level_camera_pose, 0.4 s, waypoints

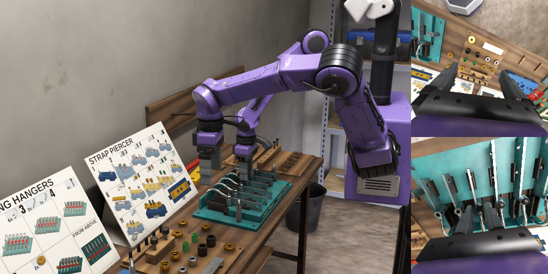R 134 677 1559, 0 100 0, -45 0 -89, 30. L 7 498 1166, 0 100 0, -26 0 -96, 94. Base. Camera 759, -1 32 95, 100 2 0
R533669640500600500455500411030 L502624542500600500474500404094 B500500500

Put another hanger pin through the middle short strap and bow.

R536662645500600500455500411030
